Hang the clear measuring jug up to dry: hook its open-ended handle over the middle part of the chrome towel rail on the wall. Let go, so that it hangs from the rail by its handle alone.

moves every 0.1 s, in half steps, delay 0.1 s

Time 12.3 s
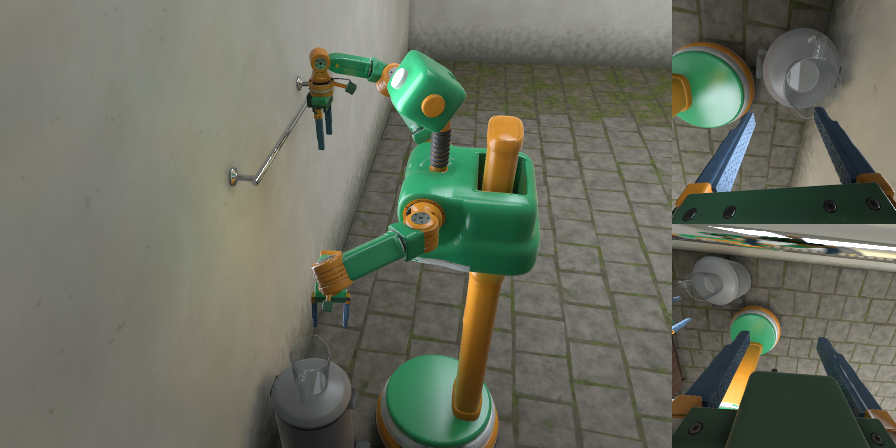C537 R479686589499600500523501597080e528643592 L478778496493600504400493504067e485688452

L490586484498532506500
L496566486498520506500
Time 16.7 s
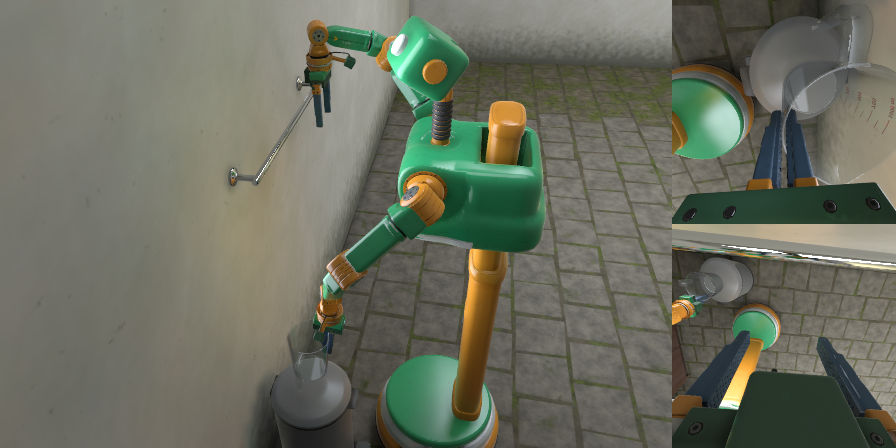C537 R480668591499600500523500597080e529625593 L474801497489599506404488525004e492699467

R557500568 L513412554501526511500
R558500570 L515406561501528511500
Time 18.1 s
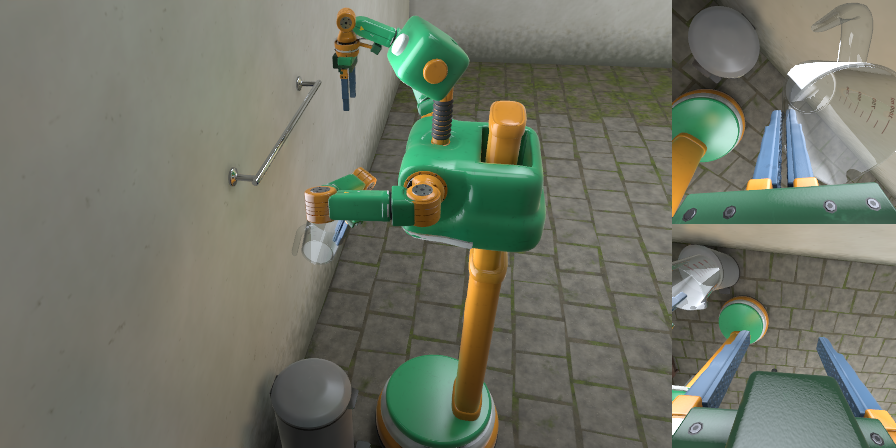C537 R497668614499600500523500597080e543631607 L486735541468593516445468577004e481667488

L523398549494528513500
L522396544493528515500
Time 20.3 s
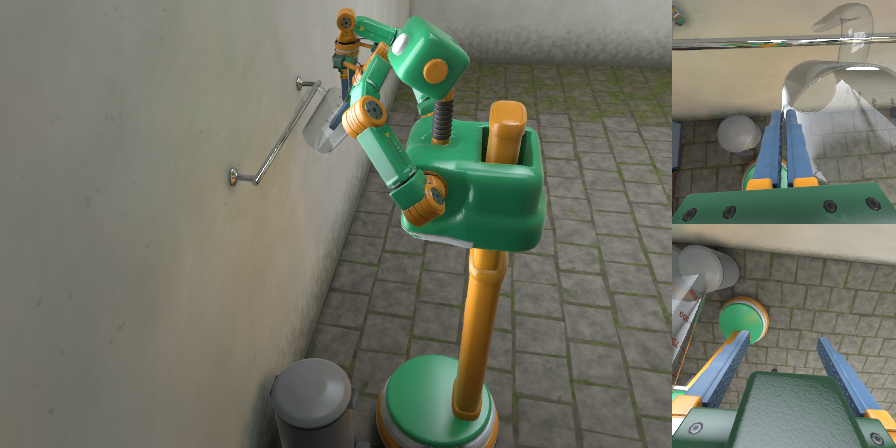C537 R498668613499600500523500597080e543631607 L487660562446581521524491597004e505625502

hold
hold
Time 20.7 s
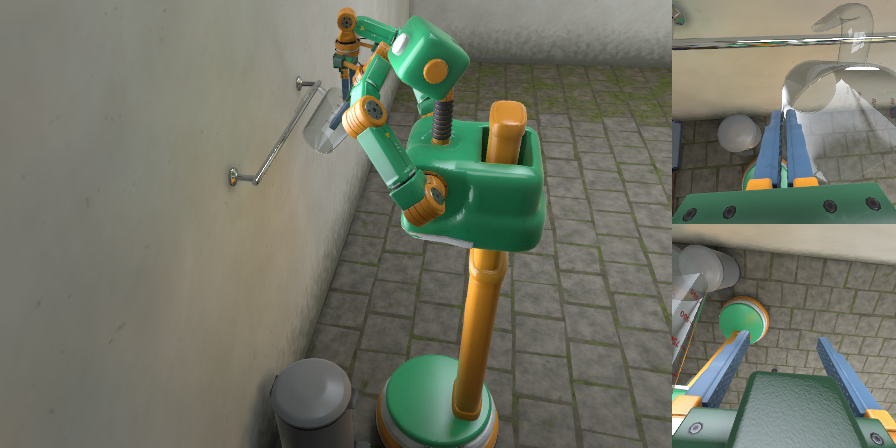C537 R498668613499600500523500597080e544631607 L487660562446581521524491597004e505625501

L455544511
L455548511500500500500
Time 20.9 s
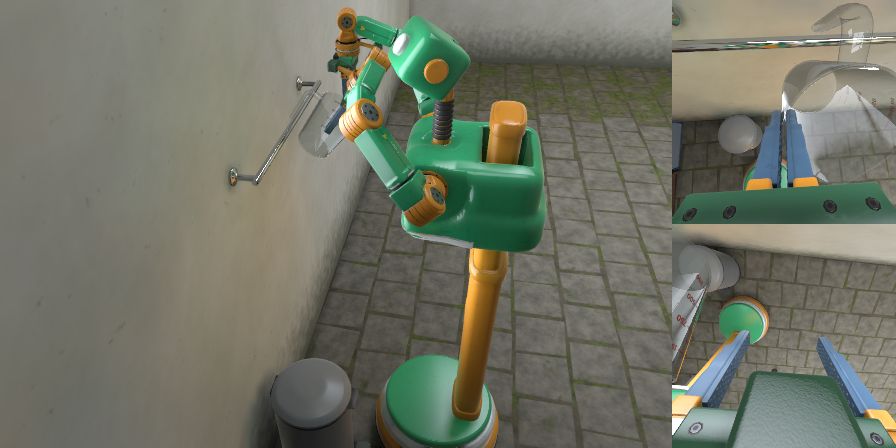C537 R498668613499600500523500597080e544631607 L482664563446582520523492597004e503627502

L460552509500500500500
L465552506
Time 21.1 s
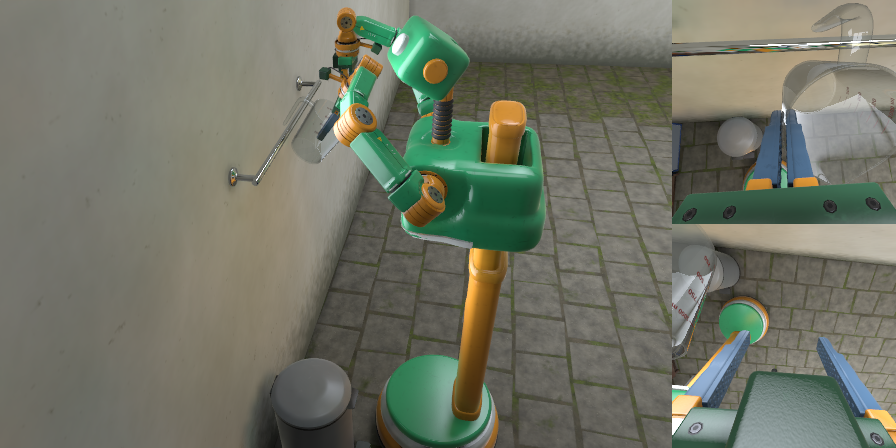C537 R497668613499600500523500597080e544631607 L477669564446582520523492597004e501630503

L467552507
L467552505
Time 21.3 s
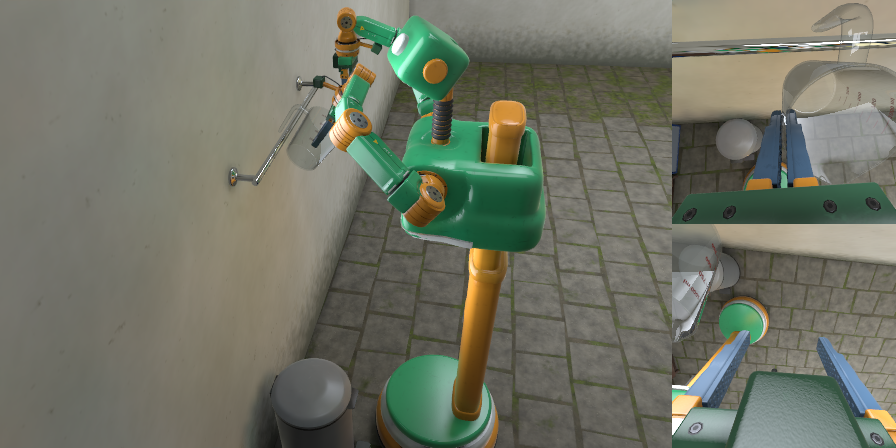C537 R498668613499600500523500597080e544631607 L473675565446582519523492597004e498633503

L469548505
L474544504
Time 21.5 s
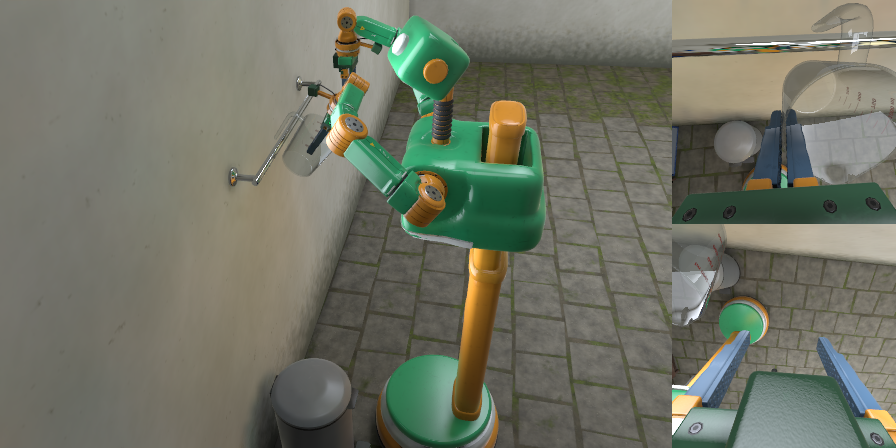C537 R498668613499600500523500597080e544631607 L470681566446582519523492597004e496636504

L480538502
L487532500e493512502
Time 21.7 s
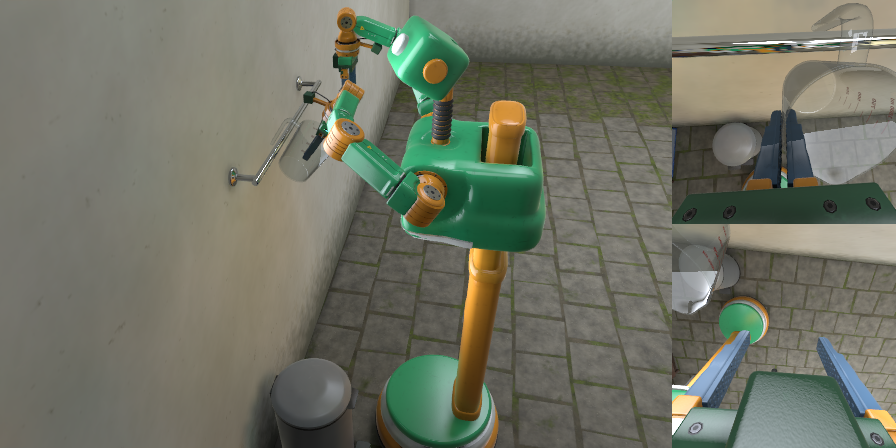C537 R498668613499600500523500597080e544631607 L467685567446582519523492597004e494639504

L489528501
L492526500
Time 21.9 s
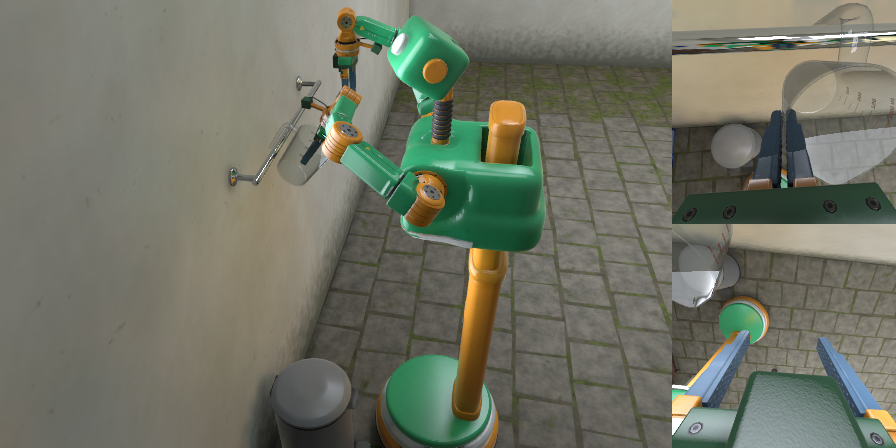C537 R498668613499600500523500597080e544631607 L465689567446582519523492597004e493640504

L496516499
hold
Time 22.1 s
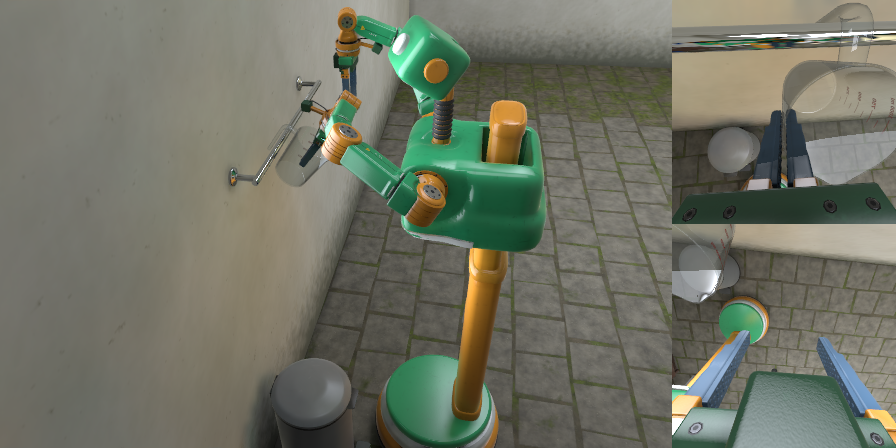C537 R498668613499600500523500597080e544631607 L464690568445580522524490597004e493641504

hold
L497514495
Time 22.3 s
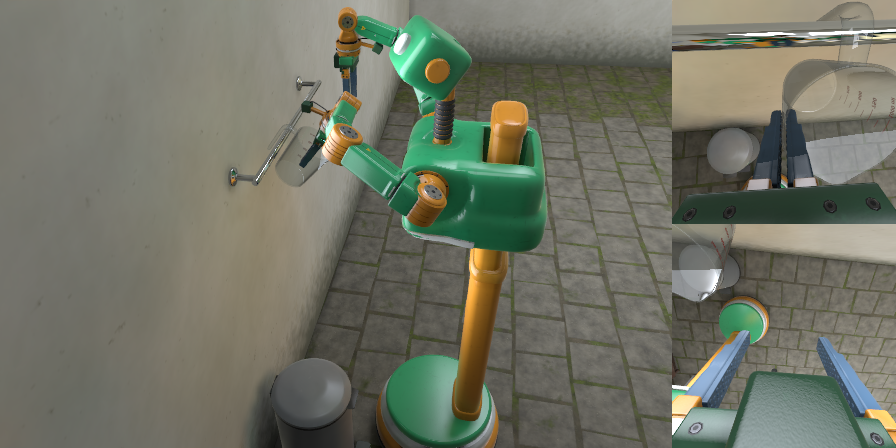C537 R498668613499600500523500597080e544631607 L464690568445581522524490597004e492641504

L495520496495500496536
L493520496
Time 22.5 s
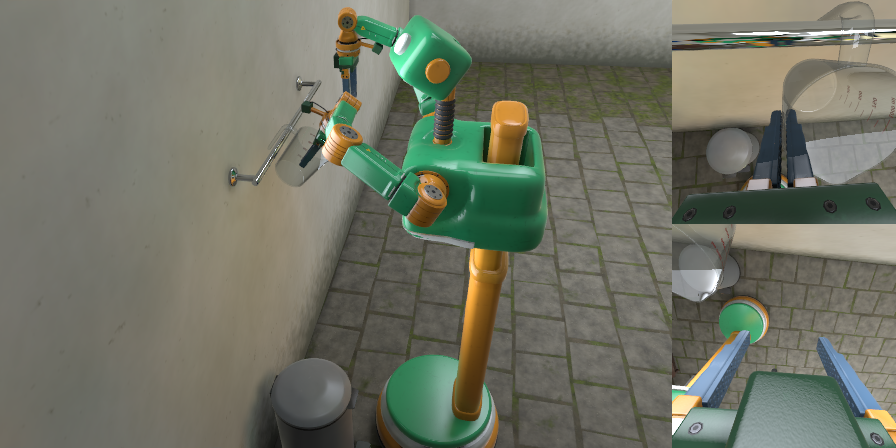C537 R498668613499600500523500597080e543631607 L464691568445580522524490597006e492642504

hold
hold
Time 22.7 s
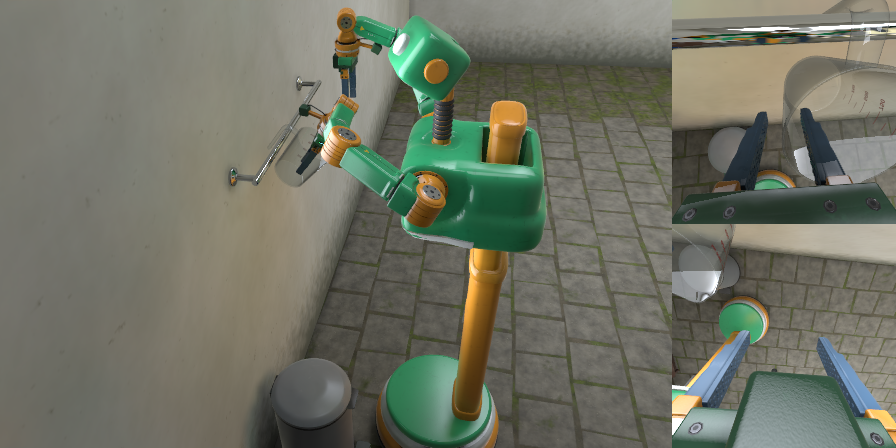C537 R497668613500600500523500597080e543631607 L463693568446582520524492597040e492643504

L510492495500498500507
L522476490
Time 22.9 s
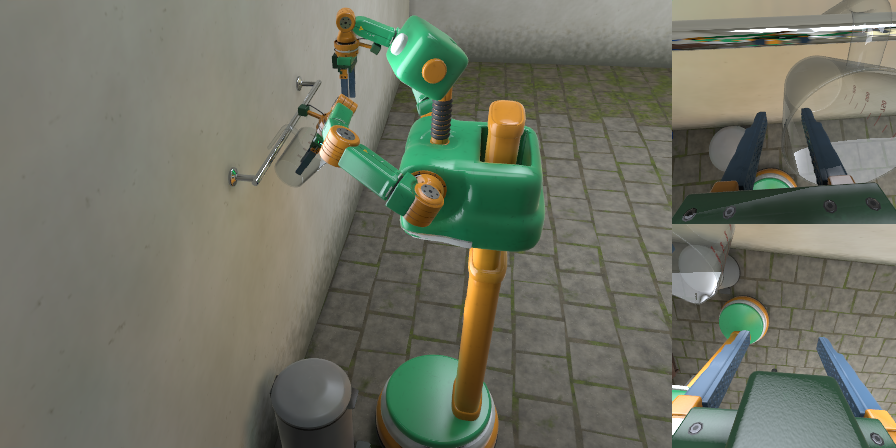C537 R497668613499600500523500597080e544631607 L463693568446582520523492597047e492643504

L533458487500500500511
L545438484
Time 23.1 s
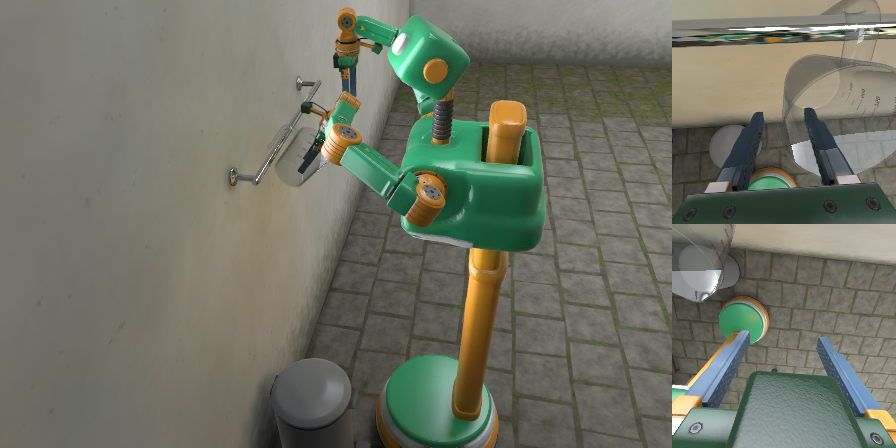C537 R498668613499600500523500597080e544631607 L465690567446582520523492597057e493642504

L554426481501500498515
L561420477
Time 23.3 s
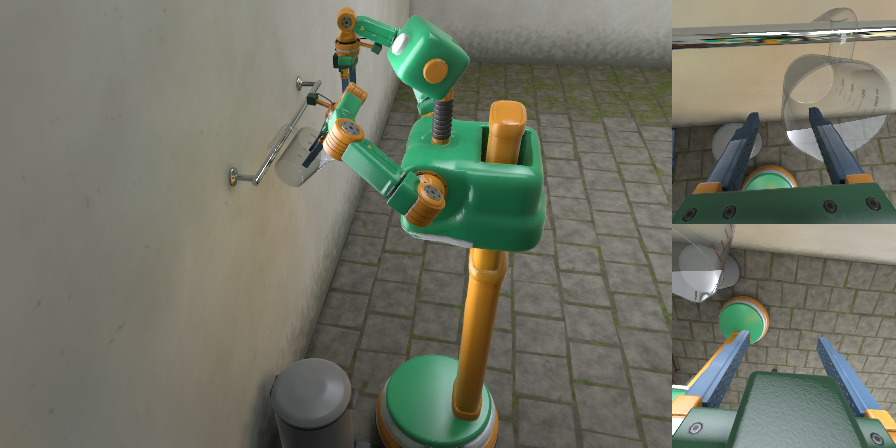C537 R498668613499600500523500597080e544631607 L470683566446582520523492597069e494638503

L561420477498500499507
L551432482498500499500
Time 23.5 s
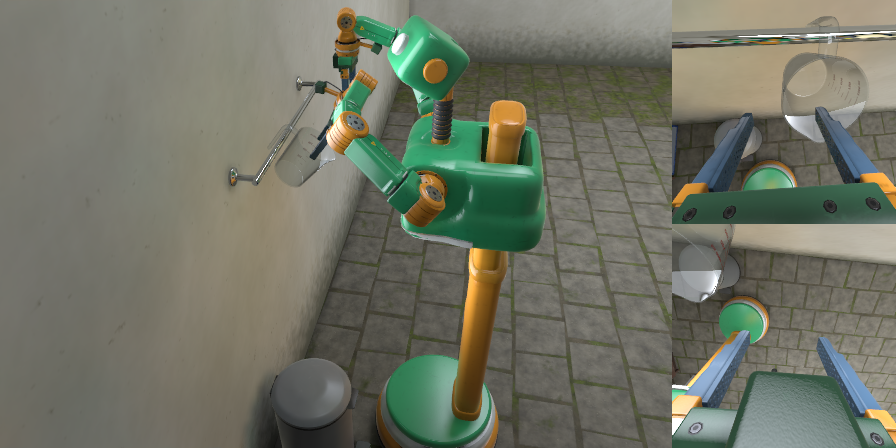C537 R498668613500600500523500597080e544631607 L477674564446582520523491597080e496634502

L535452488
L517476491
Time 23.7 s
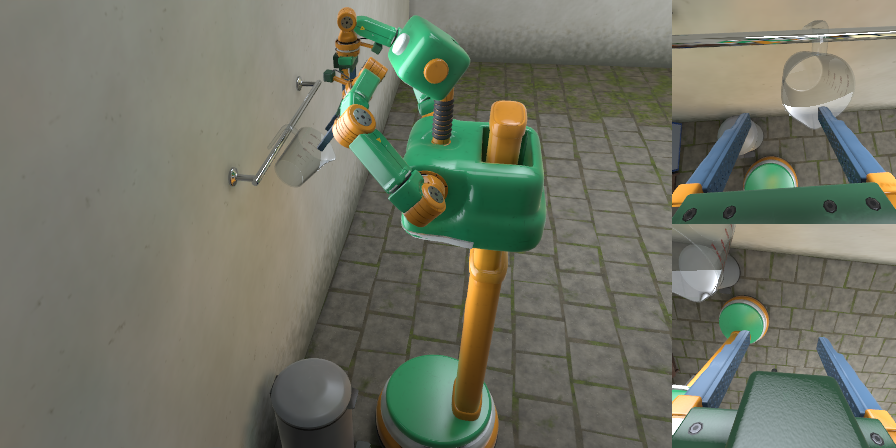C537 R498668613499600500523500597080e544631607 L481668562446582520524492597080e500630502

L508492494e509492499
hold
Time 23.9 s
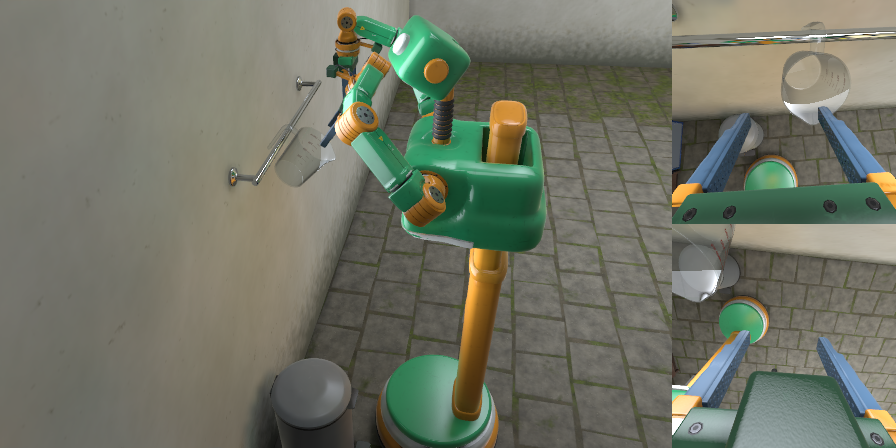C537 R498668613499600500523500597080e543631607 L483666562446582520524492597080e501628502

hold
hold
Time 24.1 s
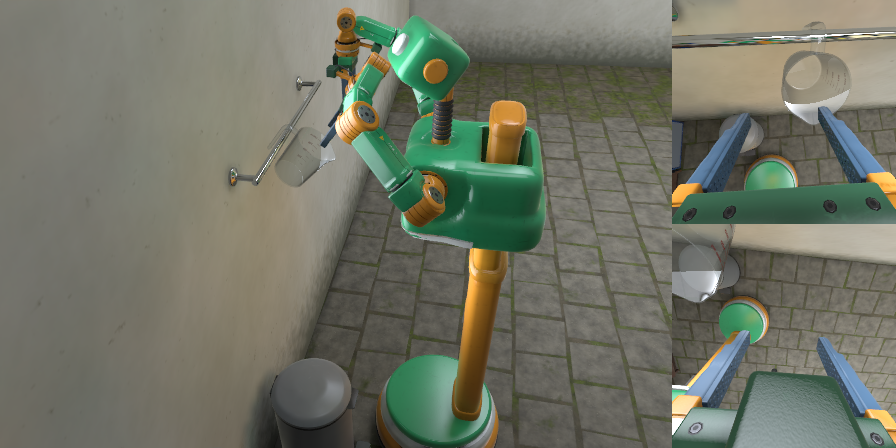C537 R498668613499600500523500597080e543631607 L483666561446582520523492597080e502628501

hold
hold
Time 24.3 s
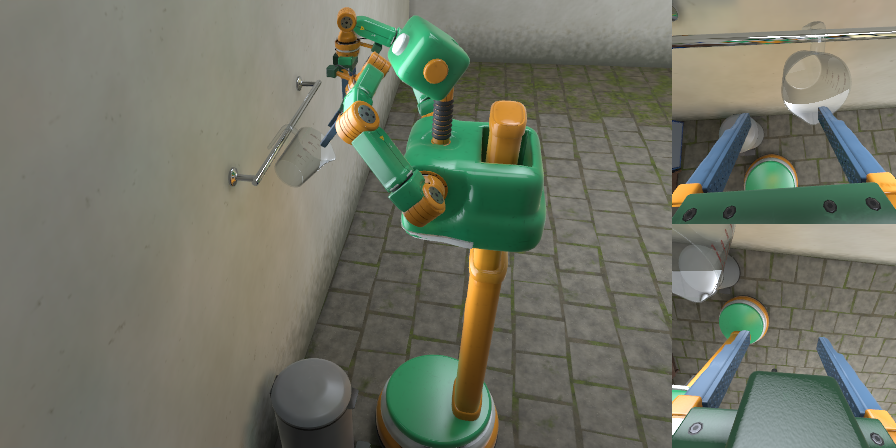C537 R498668613499600500523500597080e544631607 L483666562446582520523492597080e502628501

hold
hold
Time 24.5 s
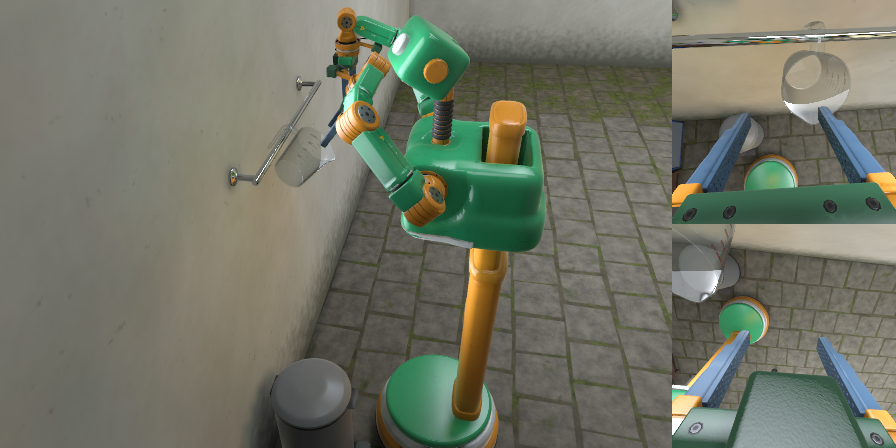C537 R498668613499600500523500597080e544631607 L483666562446582520523492597080e502628501

hold
hold
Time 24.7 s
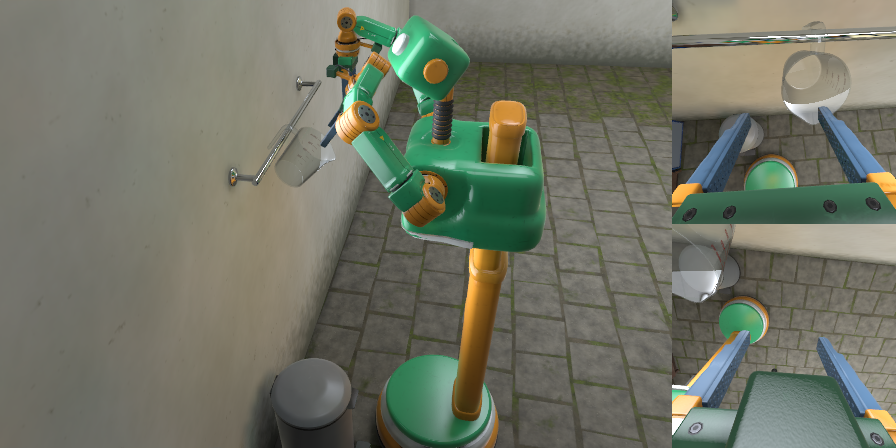C537 R498668613499600500523500597080e544631607 L483666562446582520523492597080e502628501

done
